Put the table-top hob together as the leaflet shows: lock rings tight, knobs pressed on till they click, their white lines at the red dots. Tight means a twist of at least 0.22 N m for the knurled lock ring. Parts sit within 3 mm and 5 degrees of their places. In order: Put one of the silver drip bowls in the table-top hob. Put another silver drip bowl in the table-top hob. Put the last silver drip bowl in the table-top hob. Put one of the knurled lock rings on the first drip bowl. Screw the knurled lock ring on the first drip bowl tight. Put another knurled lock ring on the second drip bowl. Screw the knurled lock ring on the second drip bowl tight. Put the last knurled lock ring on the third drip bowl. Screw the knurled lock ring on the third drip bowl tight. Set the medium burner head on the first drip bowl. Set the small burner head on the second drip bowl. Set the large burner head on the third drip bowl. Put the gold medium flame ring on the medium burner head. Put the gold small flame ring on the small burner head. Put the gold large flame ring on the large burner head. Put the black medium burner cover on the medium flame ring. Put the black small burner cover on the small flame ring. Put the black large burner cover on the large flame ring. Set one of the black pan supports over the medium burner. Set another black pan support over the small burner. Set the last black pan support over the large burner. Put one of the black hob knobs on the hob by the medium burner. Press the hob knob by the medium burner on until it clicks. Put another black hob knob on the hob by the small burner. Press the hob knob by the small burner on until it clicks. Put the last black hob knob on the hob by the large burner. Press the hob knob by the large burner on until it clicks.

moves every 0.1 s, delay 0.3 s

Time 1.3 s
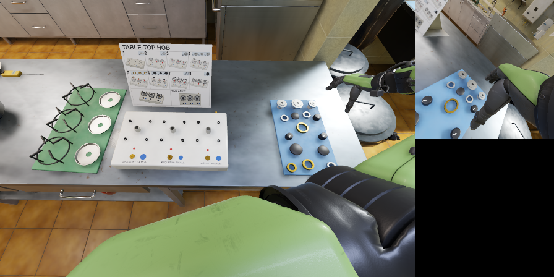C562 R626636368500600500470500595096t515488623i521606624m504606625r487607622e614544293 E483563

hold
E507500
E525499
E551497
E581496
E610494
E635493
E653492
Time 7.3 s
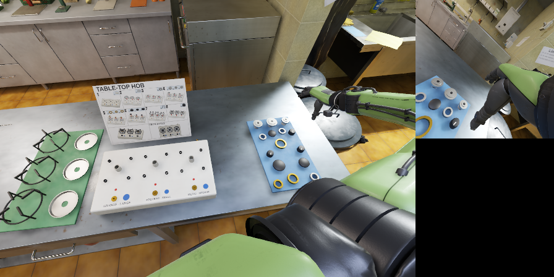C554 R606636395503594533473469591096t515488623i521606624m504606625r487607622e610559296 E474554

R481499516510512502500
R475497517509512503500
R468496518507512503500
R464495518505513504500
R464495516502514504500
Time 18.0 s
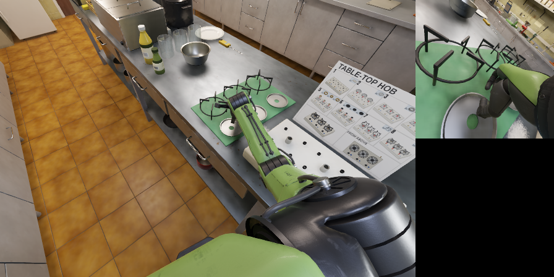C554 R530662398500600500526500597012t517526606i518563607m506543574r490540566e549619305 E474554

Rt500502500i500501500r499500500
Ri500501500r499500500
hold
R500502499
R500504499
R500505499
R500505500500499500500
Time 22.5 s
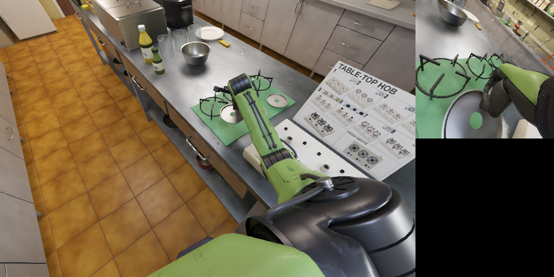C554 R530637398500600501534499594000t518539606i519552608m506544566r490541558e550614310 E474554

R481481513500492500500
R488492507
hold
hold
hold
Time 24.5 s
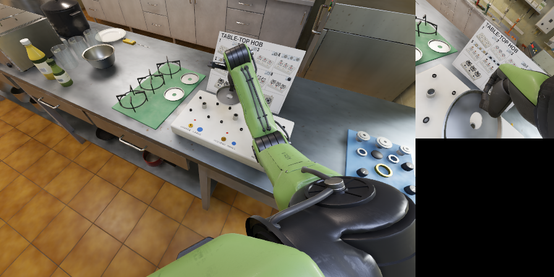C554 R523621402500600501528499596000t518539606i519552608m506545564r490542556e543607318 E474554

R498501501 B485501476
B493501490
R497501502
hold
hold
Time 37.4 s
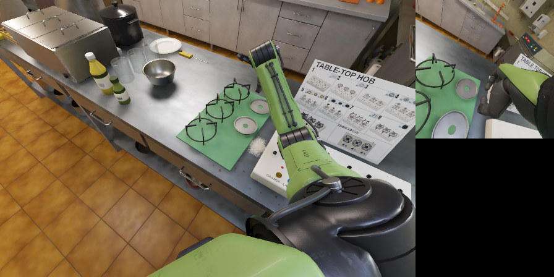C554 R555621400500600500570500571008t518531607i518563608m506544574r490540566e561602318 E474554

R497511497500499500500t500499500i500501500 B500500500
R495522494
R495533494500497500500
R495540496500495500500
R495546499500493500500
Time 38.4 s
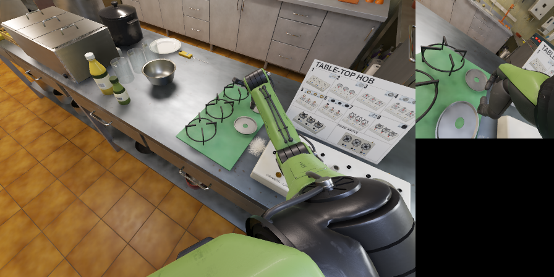C554 R552646398500600499561501579009t518530607i518564608m506544574r490540566e560612308 E474554

R499517501
hold
hold
R499499500
hold
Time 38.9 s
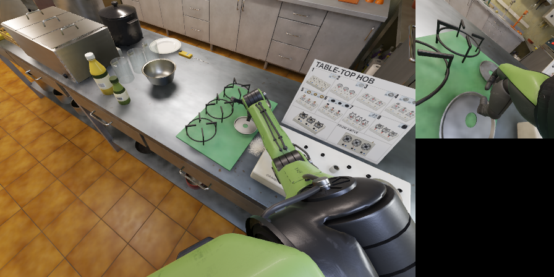C554 R551662399500600499551500586009t518530607i518564608m506544574r490540566e559615306 E474554

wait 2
R500500500
R500502500500499500500
R499504501
R498505501501498500500
R498504502501498500500
R499505501
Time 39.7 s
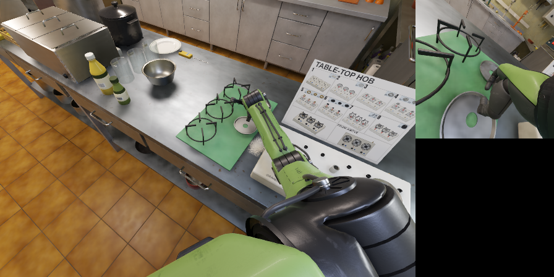C554 R551663399500600500551500586009t518530607i518564608m506544574r490540566e558615306 E474554

R500505501500499500500
R500505500
R499505500500499500500
R499505500500498500500
R499505500
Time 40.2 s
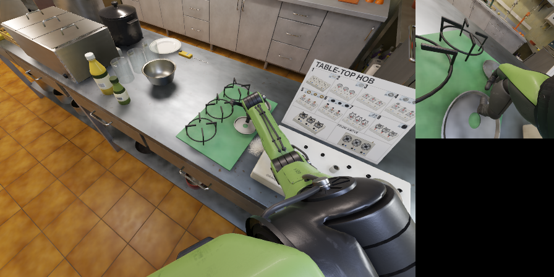C554 R550666400500600500548500588009t518530607i518564608m506544574r490540566e558615306 E474554

R500505500500499500500
R500506500500499500500
R500500500500500500500
hold
R502500501
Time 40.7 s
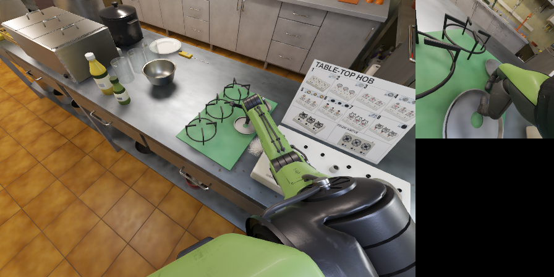C554 R550667401500600501546500589009t517530606i518564608m506544574r490540566e557616307 E474554

Rt500499501
hold
hold
Rt500505500i500495500
hold
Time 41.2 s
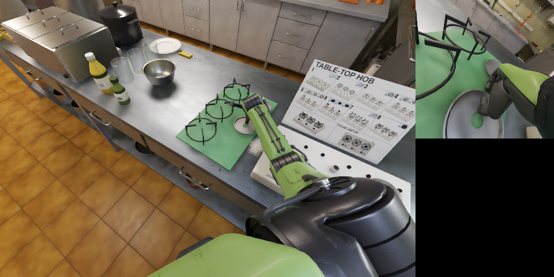C554 R550667400500600501547500588009t518530606i518564608m506544574r490540566e557615306 E474554

Ri500495500
Ri501495500
Ri501495500
Rt500501501i501495500
Rt500502500i501495499
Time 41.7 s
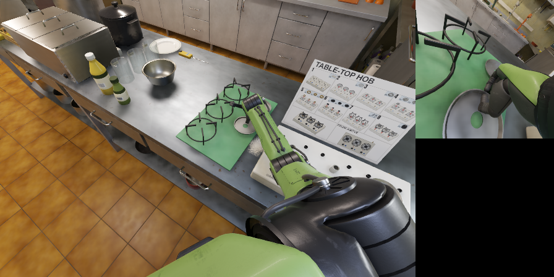C554 R550667400500600501547500588001t518535606i518558608m506544574r490540566e557615306 E474554

Rt500503500
Rt500503500i500499500
Rt500503500
Rt500501499i500497498
Rt500506496i501492495m500500498r500500498
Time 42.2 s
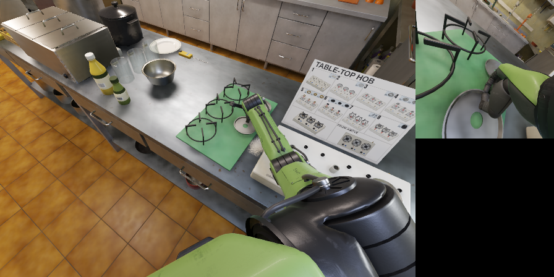C554 R550667400500600501547500588000t518538606i519553608m506544574r490540566e557615306 E474554

Rt502511493i503487491m500500497r500500497
Rt502513492i503486491m500500497
R500494499500501500500t502514492i503486490m500500497r500500497
R500482500500503500500m500500497r500500497
R500468501500506500500m500500497
R499456500500508500500m500500497r500501497
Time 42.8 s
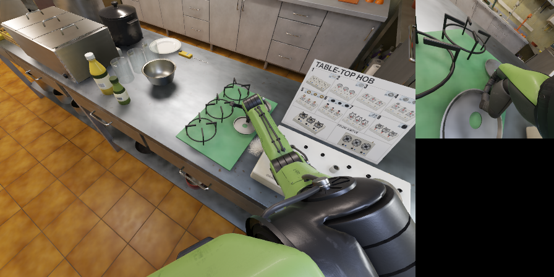C554 R550667400500600500547500588000t518538606i519552608m507544570r490540563e558615306 E474554

R498448500500508500500
R499444500499508500500m500500497r500501497
R497443499499507500500
R493444496m500500497r500501498
R484451489499499500500
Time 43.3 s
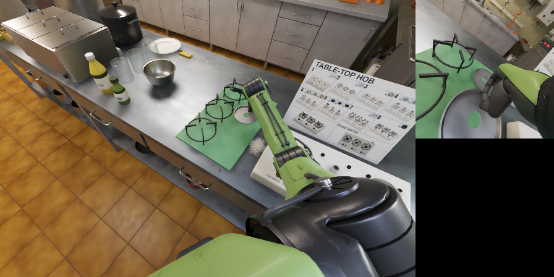C554 R550643400500600501558499581000t518538606i519552608m507544566r490541558e560611310 E474554

R471464479499493500500
R461479472499488500500m500501499r500501499
R455491468499483500500
R455498469499482500500
R460501473499483500500
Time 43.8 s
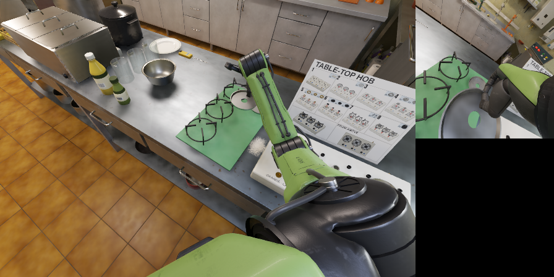C554 R539621392500600501553499585000t518538606i519552608m507544563r490543556e557609313 E474554

R471501481499487500500
R484501491499493500500
R494500498
R498500500
hold
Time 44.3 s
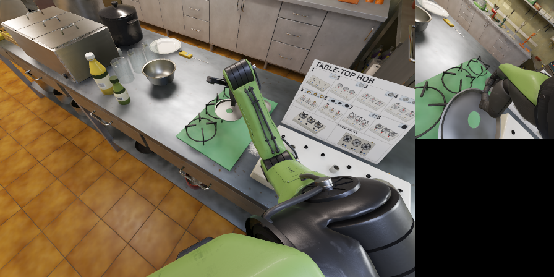C554 R523621380501600500530500595000t518538606i519552608m507545563r490543556e550616308 E474554

hold
hold
R498500500500500501500
hold
hold
hold
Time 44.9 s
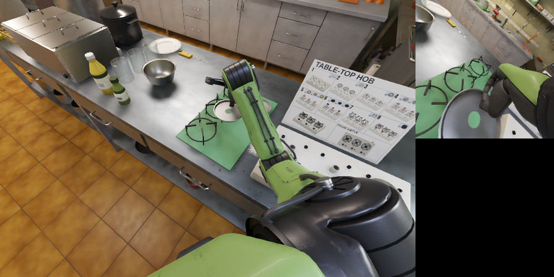C554 R523621380500600500530500595000t518538606i519552608m507545563r490543556e550616308 E474554

B500500498
B499500490
B497500477
R501499499500500500500 B495500463
B494500451
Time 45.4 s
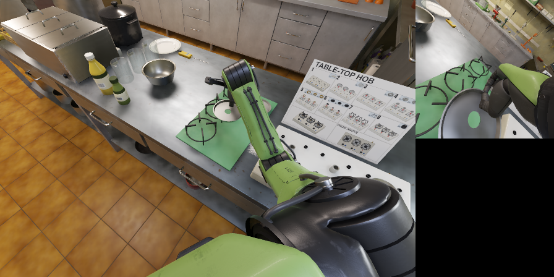C554 R523621380500600500530500595000t518538606i519552608m507545563r490543556e550616307 E474554

B493500441
R500500499 B491501433
B490501427
R501499499 B490501423
B490501422
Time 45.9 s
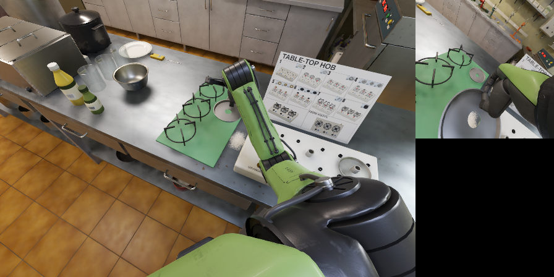C554 R523621380500600500530500595000t518538606i519552608m507545563r490543556e550616307 E474554

B490501422
B491501425
B491501430
B492501437
B493500447
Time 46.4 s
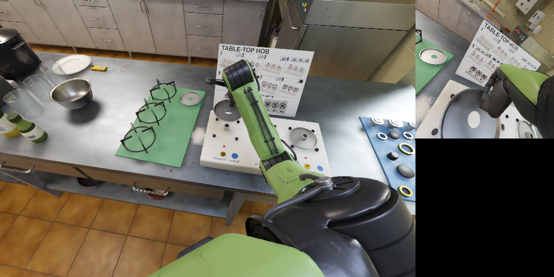C554 R523621380500600500530500595000t518538606i519552608m507545563r490543556e550616307 E474554

R499500500 B494500458
R498500500 B496500469
B498500482
hold
R498500501
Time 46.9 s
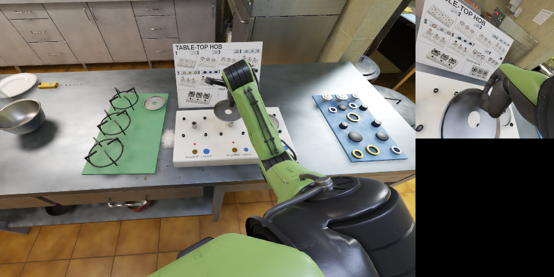C554 R523621380500600500530500595000t518538606i519552608m507545563r490543556e550616308 E474554

hold
hold
hold
R501505508
R501511517500499500500
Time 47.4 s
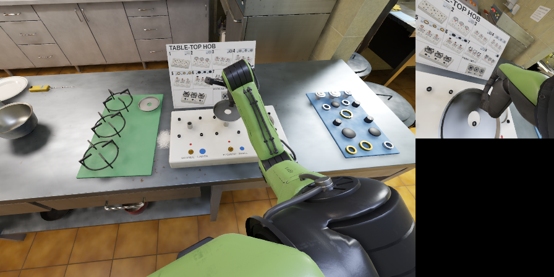C554 R522621380500600500530500595000t518538606i519552608m507545563r490543556e550616307 E474554

R500520524500497500500
R499528526501496500500
R500535520501496500500
R499538512500496500500
R499535505500496500500
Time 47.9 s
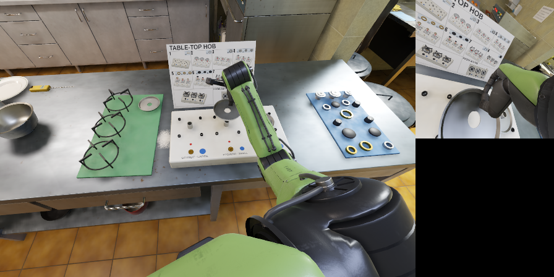C554 R522629389500600500527500596000t518538606i519552608m507545563r490543556e548616308 E474554

R498528501501497500500
R499516499501498500500
hold
hold
hold
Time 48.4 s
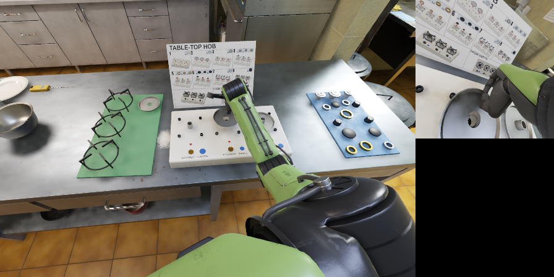C554 R522645392500600500521500598000t518538606i519552608m507545563r490543556e548619304 E474554

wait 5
R500499500
hold
hold
hold
R500501500
R502503500500501500500
R503504500
R501505500
